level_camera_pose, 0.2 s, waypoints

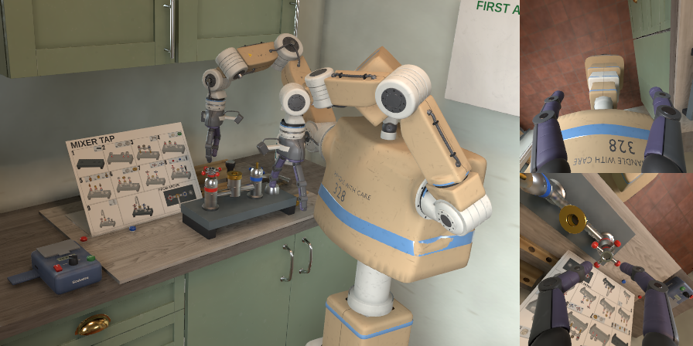R -114 610 1742, -3 100 -4, -18 -5 -98, 41, tips 0 -29 146, 0 28 147. L 98 558 1340, 0 100 0, -47 0 89, 126, tips 0 75 146, 0 -74 147. Base. Camera 864, 2 35 93, 100 -6 0
R471653685497600496482495402041t500500500i500500500 L525640585500600500453500589126t500500500i500500500 B500500500

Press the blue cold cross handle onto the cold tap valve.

R471653685497600496482496402040t500501501 L524640585 B474493499
